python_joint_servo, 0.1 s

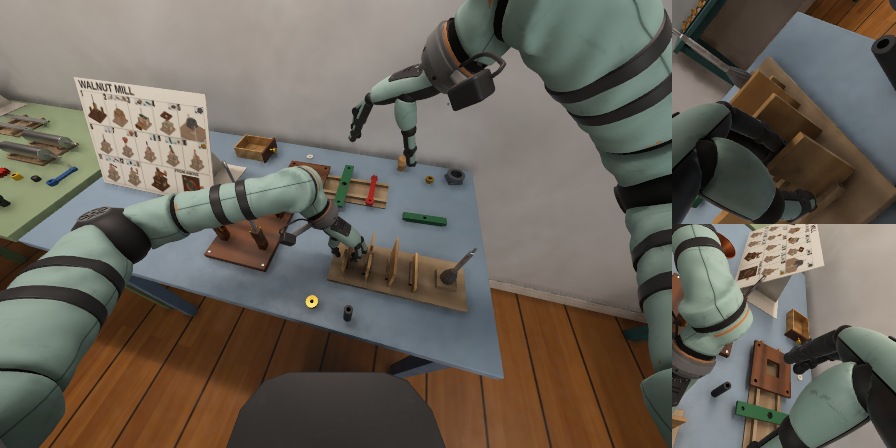R joints 87 53 -34 114 119 -108 62, 458 -68 321, 1 0 -100, 64 77 1, 81, tips 13 -10 103, 18 89 104, 3 90 105. L joints 73 38 -64 102 112 -72 -13, 419 -23 62, 0 0 -100, 24 97 0, 22, tips 13 -22 105, 18 -56 105, 3 -57 105. Torso joints 205. Base. Head 0 43. Camera 165 0 518, 60 0 -80, 0 -100 0
right.servo_j([1.519, 0.925, -0.601, 1.997, 2.083, -1.877, 1.086])
right.gripper.move(0.081)
right.move_thumb(0.013, -0.010, 0.103)
right.move_index(0.018, 0.089, 0.104)
right.move_middle(0.003, 0.090, 0.105)
left.servo_j([1.272, 0.666, -1.114, 1.780, 1.947, -1.256, -0.230])
left.gripper.move(0.022)
left.move_thumb(0.013, -0.022, 0.105)
left.move_index(0.018, -0.056, 0.105)
left.move_middle(0.003, -0.057, 0.105)
torso.move(0.205)
base.move(0.000, 0.000, 0.000)
head.move(0.000, 0.749)

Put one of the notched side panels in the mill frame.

left.servo_j([1.253, 0.656, -1.120, 1.768, 1.925, -1.244, -0.246])
left.move_index(0.018, -0.057, 0.105)
left.move_middle(0.003, -0.058, 0.105)
